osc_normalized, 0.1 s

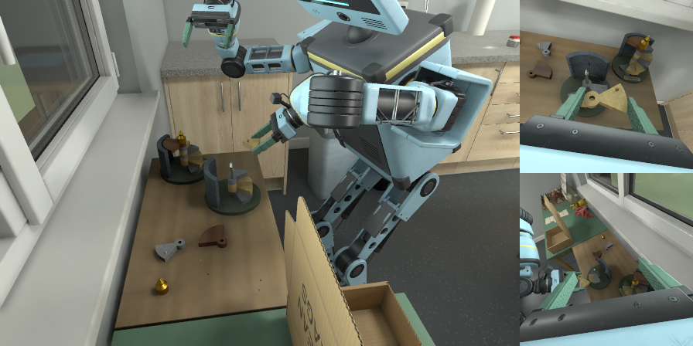R 488 -208 408, 46 67 -58, 82 -57 0, 110. L 411 -29 156, 72 -28 -63, -37 -93 0, 72. Base. Camera 752 765 639, -34 -76 -56, -91 41 0

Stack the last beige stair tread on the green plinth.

[0.000, 0.000, 0.000, 0.000, 0.000, 0.000, -1.00, 0.062, 0.001, -0.001, 0.000, 0.000, 0.000, -0.13, 0.000, 0.000, 0.000]
